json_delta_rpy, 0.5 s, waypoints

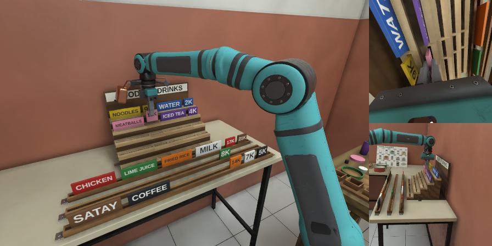R 688 484 170, 0 0 -100, -96 -29 0, 7. Base. Camera -137 458 463, 91 -15 -40, -17 -99 -2

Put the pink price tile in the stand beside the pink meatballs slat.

{"arm": {"position": {"x": -1.4, "y": -1.8, "z": -9.0}, "rotation": {"roll": 0.4, "pitch": 0.2, "yaw": 0.0}, "grip": 0.00}, "base": {"forward": -0.1, "left": -0.2, "turn_left": 0.0}}
